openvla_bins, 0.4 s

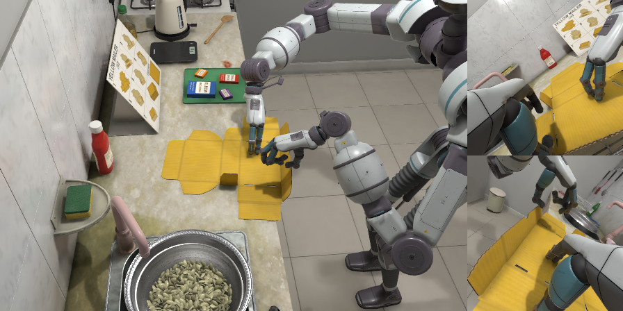R 84 -68 1751, -2 72 69, -8 69 -72, 119, tips 21 -14 151, 30 130 154, 7 132 154. L 147 35 1557, -27 73 63, 96 14 25, 32, tips 24 -22 136, 24 -94 138, 9 -55 92. Base. Camera 2112, 1 -70 -71

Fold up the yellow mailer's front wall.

128 128 128 128 128 128 236 127 128 128 128 128 128 127 126 128 146 143 113 129 186 144 69 128 128 128 128 128 128 128 128 128 128 128 128
